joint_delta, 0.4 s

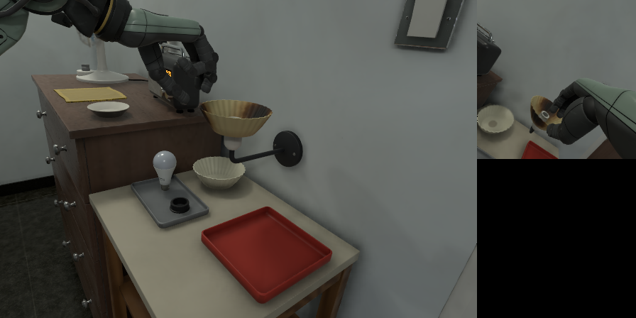R joints 5 5 125 17 -66 -14, 647 36 315, 47 11 -88, 86 18 48, 24, tips 20 35 149, 30 78 150, 8 78 150, -13 48 80. Torso joints 734. Camera 474 -481 421, 44 80 -40, 89 -44 9

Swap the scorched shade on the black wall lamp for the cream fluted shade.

R499501466505541487499t500500500m500500500r500500500
